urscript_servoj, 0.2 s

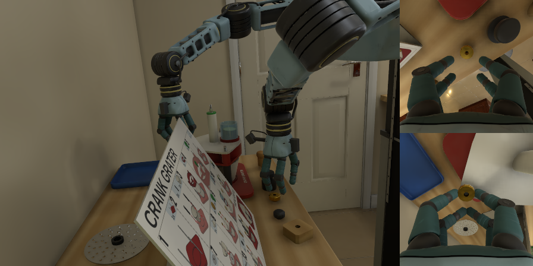R joints 89 5 -116 53 -74 69 74, 567 -48 155, 0 0 -100, -88 48 0, 23, tips 19 -20 131, 19 20 131, -19 7 127, -19 -6 126. L joints 76 31 -119 116 -120 65 -33, 305 86 55, -1 0 -100, -63 -78 0, 42, tips 18 29 131, 19 -29 131, -19 -29 131, -19 29 131. Torso joints 807. Base. Camera 485 810 414, 2 -96 -27, -99 1 -10
servoj([1.5586, 0.0847, -2.0286, 0.9293, -1.2919, 1.2000, 1.2956]) # right
rq_move(201) # right
set_thumb([0.019, -0.020, 0.131]) # right
set_index([0.019, 0.020, 0.131]) # right
set_middle([-0.019, 0.007, 0.127]) # right
set_ring([-0.019, -0.006, 0.126]) # right
servoj([1.3184, 0.5335, -2.0848, 2.0325, -2.0924, 1.1316, -0.5761]) # left
rq_move(159) # left
set_thumb([0.018, 0.029, 0.131]) # left
set_index([0.019, -0.029, 0.131]) # left
set_middle([-0.019, -0.029, 0.131]) # left
set_ring([-0.019, 0.029, 0.131]) # left
set_torso([0.807])
set_base([0.000, 0.000, 0.0000])

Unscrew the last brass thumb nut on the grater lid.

servoj([1.5605, 0.1252, -1.9984, 1.0256, -1.3468, 1.2041, 0.6725]) # right
rq_move(235) # right
set_thumb([0.018, -0.006, 0.127]) # right
set_index([0.019, 0.000, 0.124]) # right
set_middle([-0.019, 0.002, 0.124]) # right
set_ring([-0.019, -0.002, 0.124]) # right
servoj([1.3184, 0.5336, -2.0850, 2.0335, -2.0933, 1.1322, -0.5748]) # left
set_ring([-0.019, 0.028, 0.131]) # left
set_base([0.000, 0.000, 0.0001])
